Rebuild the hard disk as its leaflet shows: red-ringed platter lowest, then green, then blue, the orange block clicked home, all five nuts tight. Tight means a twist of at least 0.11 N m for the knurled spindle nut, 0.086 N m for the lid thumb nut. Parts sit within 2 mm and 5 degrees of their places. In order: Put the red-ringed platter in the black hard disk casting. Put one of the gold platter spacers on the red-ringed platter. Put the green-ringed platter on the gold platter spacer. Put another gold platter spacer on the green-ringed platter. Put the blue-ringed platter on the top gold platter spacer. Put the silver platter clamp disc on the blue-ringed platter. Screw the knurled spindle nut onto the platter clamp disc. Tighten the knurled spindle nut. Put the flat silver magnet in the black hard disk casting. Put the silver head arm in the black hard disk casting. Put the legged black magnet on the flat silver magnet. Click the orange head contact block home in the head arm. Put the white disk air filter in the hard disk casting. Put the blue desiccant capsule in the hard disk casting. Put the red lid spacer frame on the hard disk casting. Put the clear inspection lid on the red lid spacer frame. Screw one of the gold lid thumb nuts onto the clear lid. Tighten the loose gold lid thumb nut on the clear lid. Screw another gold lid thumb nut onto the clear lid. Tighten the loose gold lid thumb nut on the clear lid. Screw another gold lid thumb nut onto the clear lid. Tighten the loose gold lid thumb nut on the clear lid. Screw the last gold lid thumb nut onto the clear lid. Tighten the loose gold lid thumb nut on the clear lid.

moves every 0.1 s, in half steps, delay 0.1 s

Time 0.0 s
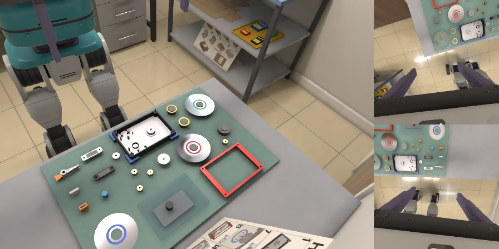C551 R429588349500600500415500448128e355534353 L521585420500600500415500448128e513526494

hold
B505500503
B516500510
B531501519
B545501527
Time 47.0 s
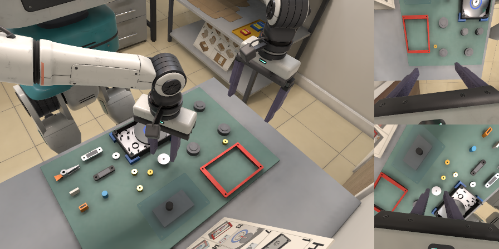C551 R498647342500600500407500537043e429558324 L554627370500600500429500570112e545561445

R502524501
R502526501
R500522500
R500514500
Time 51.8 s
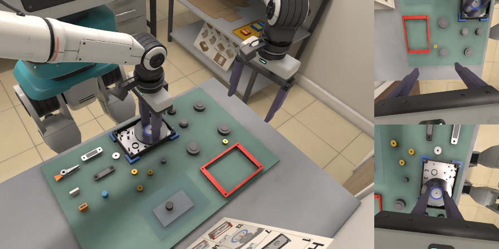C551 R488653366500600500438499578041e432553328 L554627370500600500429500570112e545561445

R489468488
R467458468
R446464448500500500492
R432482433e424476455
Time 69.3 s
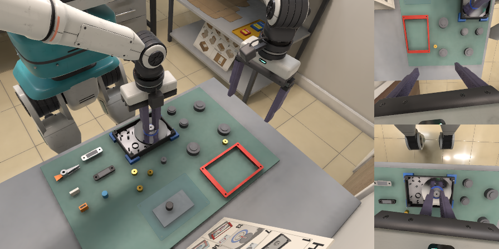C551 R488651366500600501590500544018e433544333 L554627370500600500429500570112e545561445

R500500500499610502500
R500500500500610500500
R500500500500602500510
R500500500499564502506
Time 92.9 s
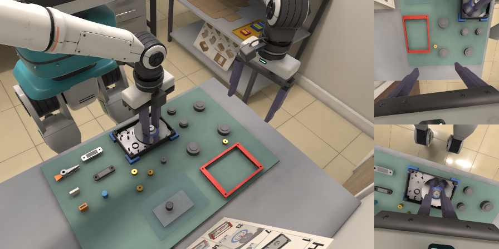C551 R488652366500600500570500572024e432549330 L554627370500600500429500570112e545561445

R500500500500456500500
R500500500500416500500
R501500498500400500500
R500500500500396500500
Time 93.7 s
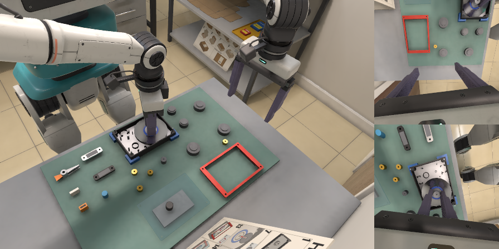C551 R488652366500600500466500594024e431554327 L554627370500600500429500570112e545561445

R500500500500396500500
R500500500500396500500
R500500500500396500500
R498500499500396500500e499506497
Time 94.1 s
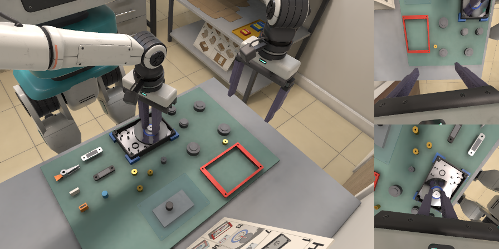C551 R488652366500600500409500541024e431557326 L554627370500600500429500570112e545561445

R500500500500396500500
R500500500500396500500
R500500500500396500500
R500500500500394500500
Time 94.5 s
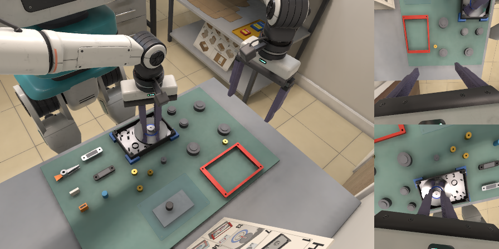C551 R488652366500600500407500464024e430560325 L554627370500600500429500570112e545561445

R500500500500394500500
R500500500500396500500e502504501
R500500500500396500500
R500500500500396500500
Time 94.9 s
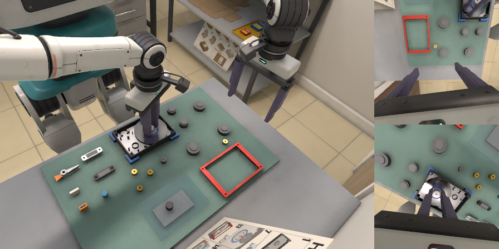C551 R488652366500600500461500408024e430562324 L554627370500600500429500570112e545561445

R500502500500396500500
R500500500500402500500
R500500500498440499500
R500500500498480499500
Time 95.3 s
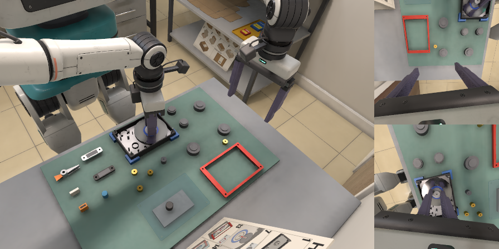C551 R488652366500600500541500409024e429564323 L554627370500600500429500570112e545561445

hold
R500500500500500500476
hold
hold
hold
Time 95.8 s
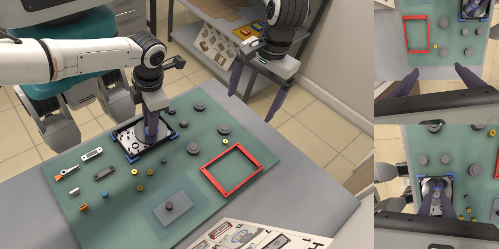C551 R488652366500600500545500411024e429564324 L554627370500600500429500570112e545561445

R500500500
hold
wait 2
R500500500500536500500
R500500500500572500500e501490503
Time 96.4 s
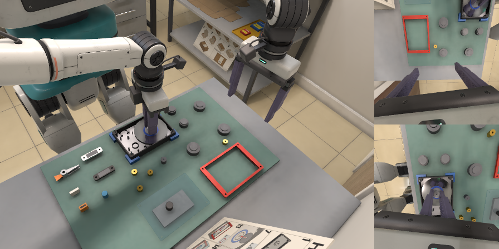C551 R488652366500600500535500406018e429564324 L554627370500600500429500570112e545561445

R500500500500586500500
R500500500500586500500
R500500500502586501500
R500500500500584500500
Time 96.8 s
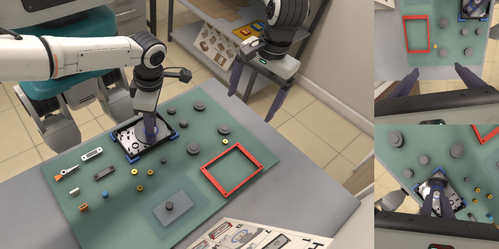C551 R488652366500600500480500402019e430562324 L554627370500600500429500570112e545561445

R500500500500572500500
R500500500500558500500
R500500500500536500500
R500500500500516500500
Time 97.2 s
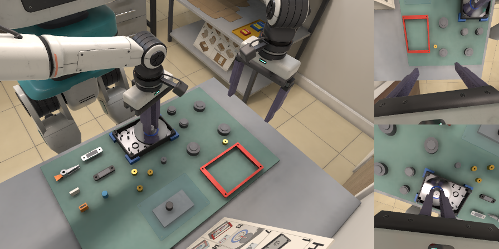C551 R488652366500600500436500423019e430562324 L554627370500600500429500570112e545561445

R500500500500506500500
hold
hold
R500500500500524500500e501490503
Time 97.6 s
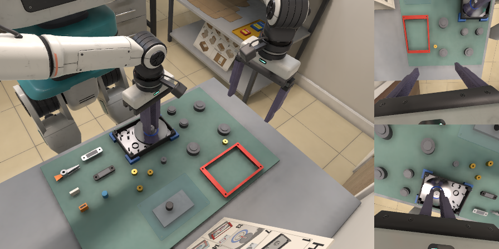C551 R488652366500600500433500426018e430562324 L554627370500600500429500570112e545561445

R500500500500544500500
R500500500500542500500
R501500498500530500500
R501500498500518500500
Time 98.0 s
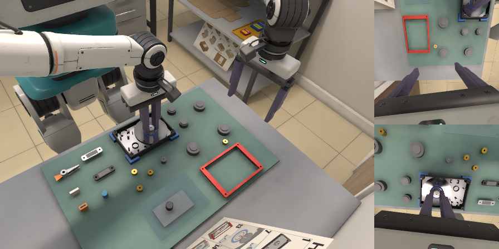C551 R488652366500600500415500447018e430560325 L554627370500600500429500570112e545561445

R500500500500508500500
hold
hold
R500500500500500500510
R500500500500500500506
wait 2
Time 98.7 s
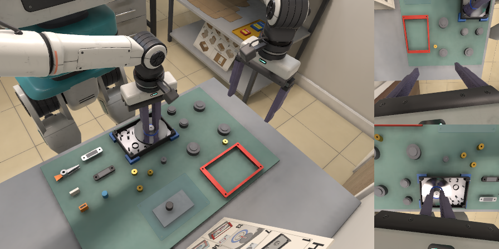C551 R488652366500600500413500450018e430560325 L554627370500600500429500570112e545561445

hold
hold
R500494500
R500484500
R484470492
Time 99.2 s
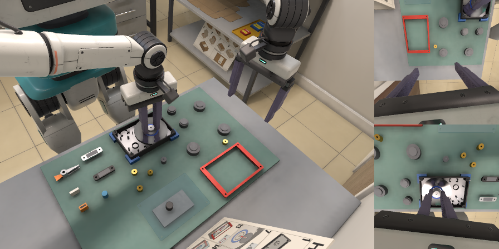C551 R488652366500600500413500450024e430560325 L554627370500600500429500570112e545561445

R458460480500496500500
R431466466500492500540
R413486458500490500540
R405500455499490502540
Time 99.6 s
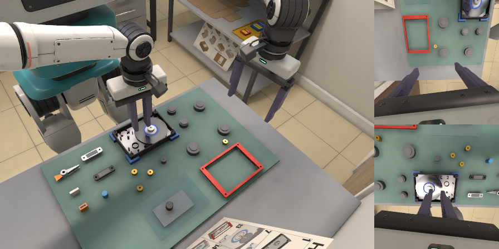C551 R480644361500600500415500448024e421555319 L554627370500600500429500570112e545561445

R404504453499490502539e408490460
R408506454501490503500e406494466
R415508458501490503500e412500474
R434510469499492502500
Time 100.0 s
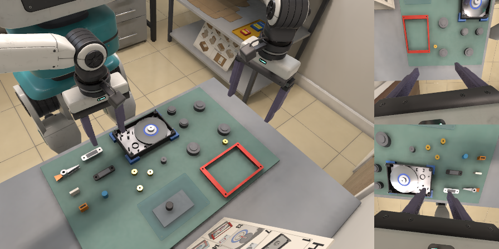C551 R459645351501600500419501441066e401553310 L554627370500600500429500570112e545561445

R460514482
R482514492
R492510497
hold
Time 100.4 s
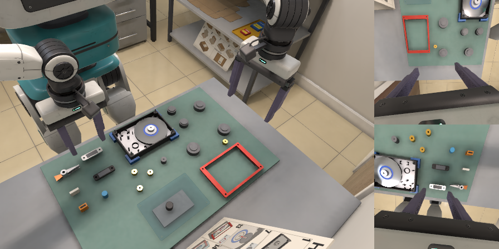C551 R449647347500600500421500438066e390554307 L554627370500600500429500570112e545561445

R500502500
hold
hold
hold
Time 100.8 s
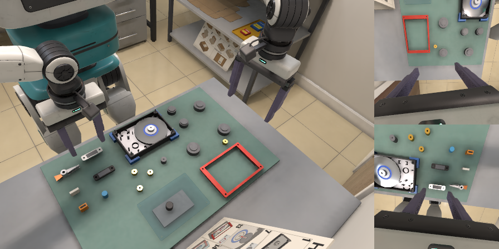C551 R449648347500600500421500438066e391555307 L554627370500600500429500570112e545561445

R501512498500498500500
R501524498
R500526500
R499522502
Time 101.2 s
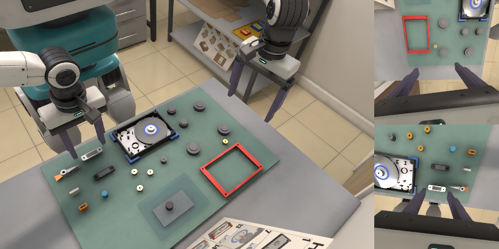C551 R449652346500600500422500438066e392557307 L554627370500600500429500570112e545561445

R502514501
R503506499
R500502500
hold
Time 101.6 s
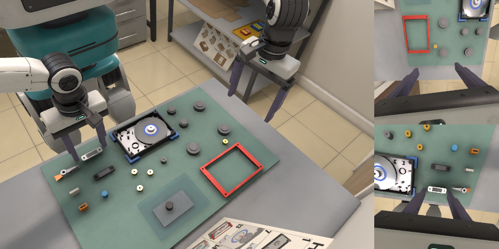C551 R449654346500600500422500438066e392558307 L554627370500600500429500570112e545561445

R500500500500500500477
R500500500
hold
hold
hold
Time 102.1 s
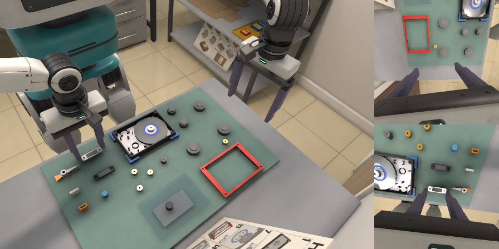C551 R449654346500600500422500438055e392558307 L554627370500600500429500570112e545561445

hold
R500492500
R500476500
R500464500
R500462500
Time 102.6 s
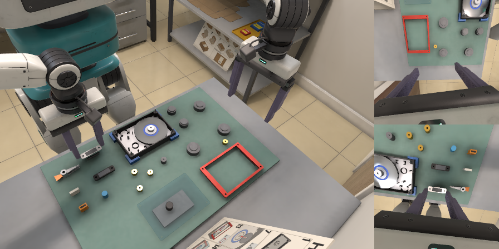C551 R449649346500600500422500438055e391556307 L554627370500600500429500570112e545561445

R500470500
R500480500
R500488500
R500494500e499490502
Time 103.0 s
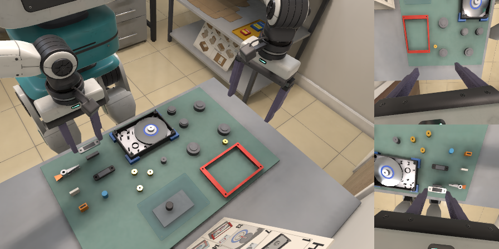C551 R449645346500600500422500438055e390554307 L554627370500600500429500570112e545561445

R500498500500514500500e501490503
R500498500500538500500
R500500500500560500500
R500500500500576500500
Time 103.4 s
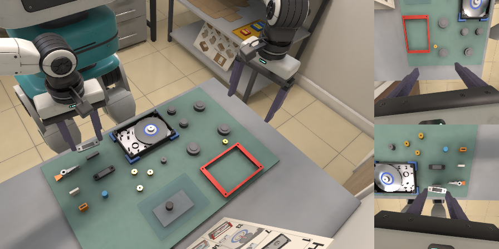C551 R449644346500600500411500454055e390552307 L554627370500600500429500570112e545561445

R500500500500582500500
R500500500500582500500e503490503
R500500500500574500500
R500500500500558500500
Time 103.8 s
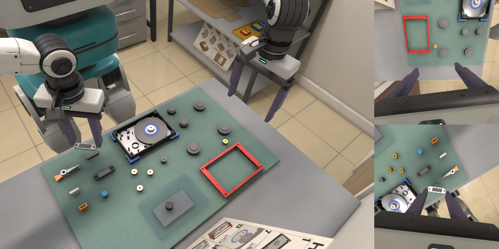C551 R449644346500600500401500513055e390551308 L554627370500600500429500570112e545561445

R506500502500542500500
R517498506500528500500
R532496511500522500500
R545496515500526500500
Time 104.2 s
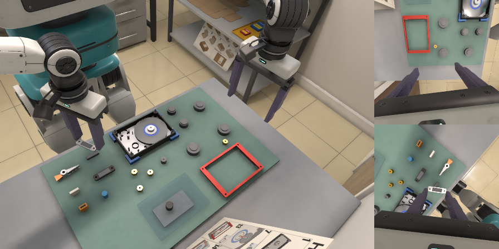C551 R453644348499600500410499544055e394551309 L554627370500600500429500570112e545561445

R551496517501530498500
R553496518501532498500
R553496518501534498500
R553496518498534499500
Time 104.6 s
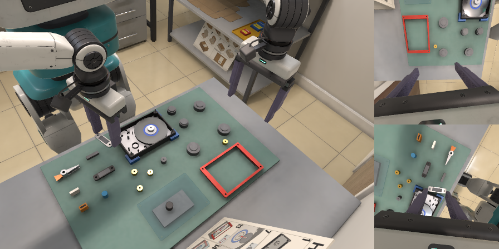C551 R463643351500600500421499562055e403551311 L554627370500600500429500570112e545561445

R547500516498530499500e549494523
R540506513501524498500
R527510509501516498500
R513512504500508500500
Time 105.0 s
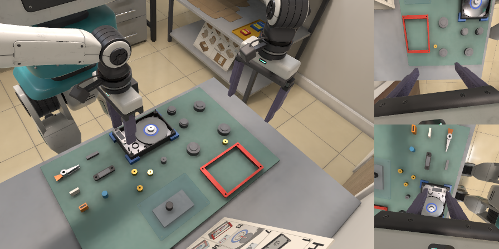C551 R473644355500600500437500577055e414551316 L554627370500600500429500570112e545561445

R506512502
R502508501
R500504500
hold
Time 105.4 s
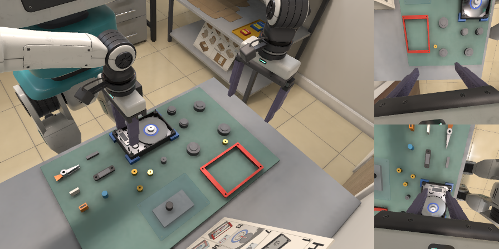C551 R474646355500600500438500578055e415552316 L554627370500600500429500570112e545561445

hold
hold
R501504498500502500500
R501510498
R500518500
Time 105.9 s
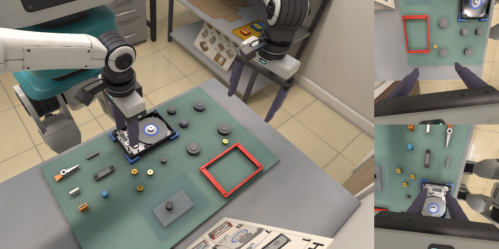C551 R474647355500600500438500579055e415552316 L554627370500600500429500570112e545561445

R500520500
R498520499
R498518499
R500516500
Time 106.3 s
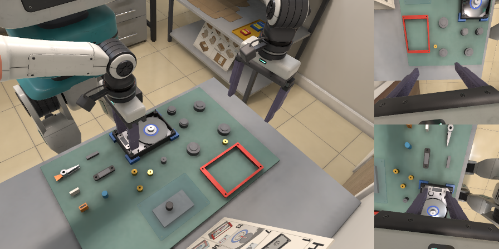C551 R474651355500600500438500579055e416554316 L554627370500600500429500570112e545561445

R500514500
R500510500
R500506500
hold
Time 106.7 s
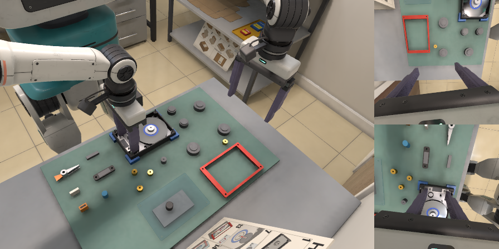C551 R474654355500600500438500579055e417556316 L554627370500600500429500570112e545561445

hold
R500500500
hold
R500500500500500500510
R500500500500500500505
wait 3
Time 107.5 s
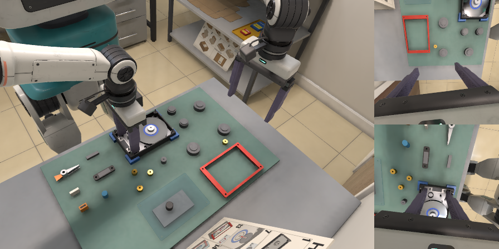C551 R474654355500600500438500579060e417556316 L554627370500600500429500570112e545561445

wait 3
R500498500
R500492500
R500482500
R500468500
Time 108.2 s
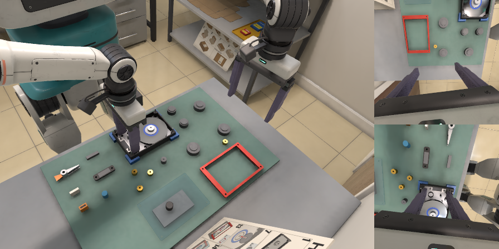C551 R474653355500600500438500579060e417556316 L554627370500600500429500570112e545561445

R495458496
R473456480
R446462465500500500465
R428480452e413482470
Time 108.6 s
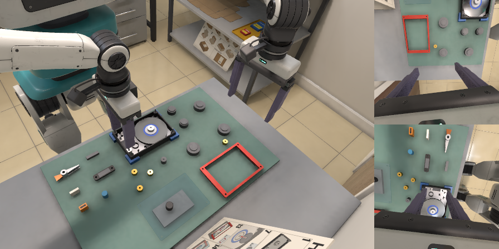C551 R470644352500600500438500579060e412552314 L554628370500600500429500570112e545561445

R417500445e406492472
R414510441e402500477
R416512444
R422512448
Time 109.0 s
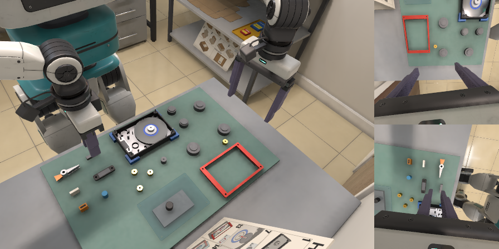C551 R452643340501600500438500579025e391550308 L554628370500600500429500570112e545561445

R433510456
R453510469499502502500
R474510483
R488508492
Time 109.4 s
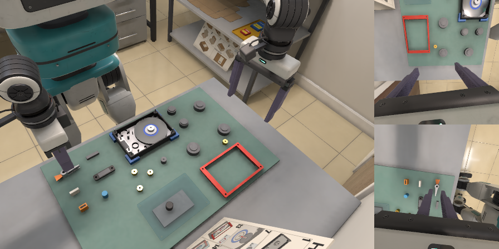C551 R439646331501600500439500579025e373553307 L554627370500600500429500570112e545561445

R495506496
hold
hold
R502500501
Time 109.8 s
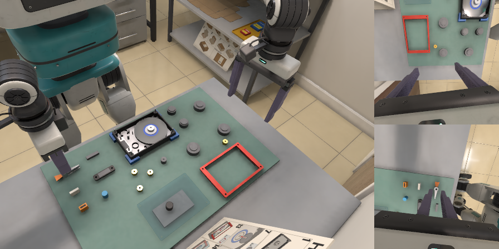C551 R438647331500600500439500579025e372554307 L554627370500600500429500570112e545561445

hold
R500502500
R501512498500498500500
R503524499
